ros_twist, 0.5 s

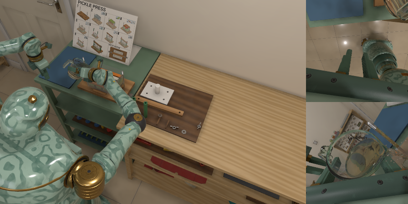R 529 236 167, 5 96 -29, 73 -23 -65, 85. L 398 329 186, -1 0 -100, -19 -98 0, 25. Base. Camera -49 -560 1123, 51 29 -81, 52 -85 2

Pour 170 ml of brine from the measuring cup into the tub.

right_twist: {linear: {x: 0.001, y: -0.002, z: 0.004}, angular: {x: 0.08, y: 0.12, z: 0.00}}
right_gripper: {position: 0.075}
left_twist: {linear: {x: 0.000, y: 0.000, z: 0.000}, angular: {x: 0.00, y: 0.00, z: 0.00}}
left_gripper: {position: 0.025}
cmd_vel: {linear: {x: 0.000, y: 0.000}, angular: {z: 0.000}}
